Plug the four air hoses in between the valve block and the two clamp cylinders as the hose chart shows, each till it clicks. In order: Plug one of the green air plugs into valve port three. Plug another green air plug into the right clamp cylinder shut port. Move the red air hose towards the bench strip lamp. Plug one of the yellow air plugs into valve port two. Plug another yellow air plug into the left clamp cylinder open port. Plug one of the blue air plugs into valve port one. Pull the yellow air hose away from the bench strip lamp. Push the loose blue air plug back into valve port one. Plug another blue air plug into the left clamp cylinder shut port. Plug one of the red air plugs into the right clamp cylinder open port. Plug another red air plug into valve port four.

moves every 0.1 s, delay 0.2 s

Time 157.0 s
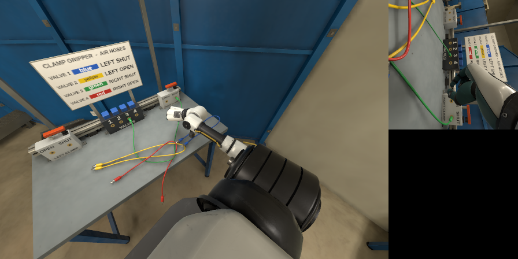C549 R468644396473570567404474489000t516537622i516558623m506543571r490541564l479539558e557617309 E452549

R490504474485511523500
R490504474480512521500
R490504476477511518500
R491503479474510515500
R492503481472509513500
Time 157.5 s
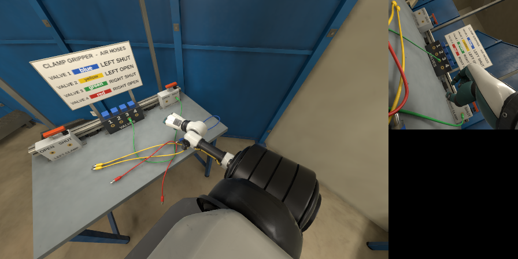C549 R464647385460570559419443513010t515529624i515565625m507543574r490541566l479539559e557624296 E452549

R492503483470508511500
R492504484469507510500
R492504484468506509500
R492504482468506508500
R491505481469505505500
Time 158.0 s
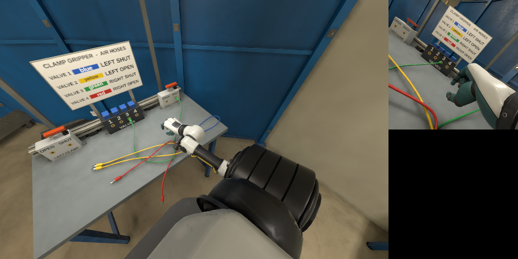C549 R460650375451582530437443553010t515529624i515565625m507543574r490541566l479539559e554627291 E452549

R490506479469505503500
R489507479470503499500
R490508479472502496500
R490506481476501495500
R492505484482500495500
